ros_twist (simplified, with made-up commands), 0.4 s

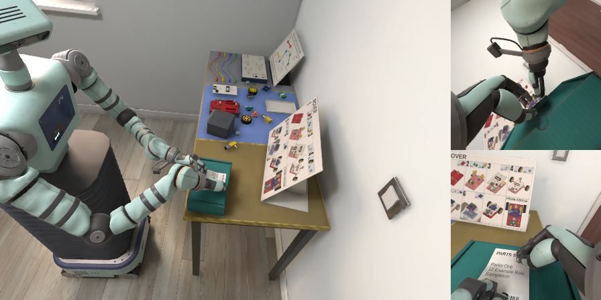R 636 -69 885, 26 57 -78, 91 -41 0, 0, tips 12 32 104, 18 40 105, 4 37 103. L 559 -36 897, 71 -30 -64, -61 20 -77, 16, tips 13 -24 104, 17 -53 106, 4 -54 105. Base. Camera 578 -616 1691, 7 67 -74, 100 -1 9

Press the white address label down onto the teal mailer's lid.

right_twist: {linear: {x: 0.000, y: 0.000, z: 0.000}, angular: {x: 0.00, y: 0.00, z: 0.00}}
right_gripper: {position: 0.000}
right_thumb: {thumb_x: 0.000, thumb_y: 0.000, thumb_z: 0.000}
right_index: {index_x: 0.000, index_y: 0.000, index_z: 0.000}
right_middle: {middle_x: 0.000, middle_y: 0.000, middle_z: 0.000}
left_twist: {linear: {x: -0.029, y: 0.004, z: 0.003}, angular: {x: 0.00, y: 0.00, z: 0.00}}
left_gripper: {position: 0.016}
left_thumb: {thumb_x: 0.000, thumb_y: 0.000, thumb_z: 0.000}
left_index: {index_x: 0.000, index_y: 0.000, index_z: 0.000}
left_middle: {middle_x: 0.000, middle_y: 0.000, middle_z: 0.000}
cmd_vel: {linear: {x: 0.000, y: 0.000}, angular: {z: 0.000}}
